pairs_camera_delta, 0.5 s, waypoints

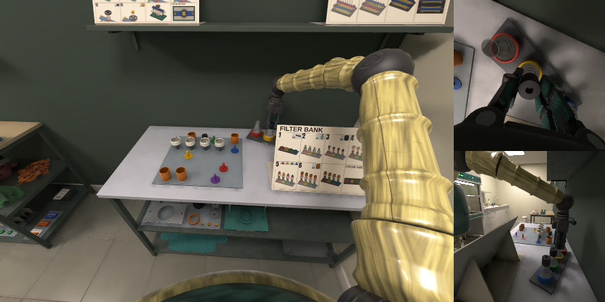R 268 -162 1007, 0 77 64, 100 -1 2, 34. Base. Head -13 40. Camera 645, 0 -76 -64

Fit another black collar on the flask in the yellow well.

position x=-1 y=-4 z=-3 rotation rx=+0.1 ry=+0.1 rz=-0.1 grip=+20 | base forward=+0 left=+0 turn_left=+0.0 | head pan=+0.3 tilt=+0.1
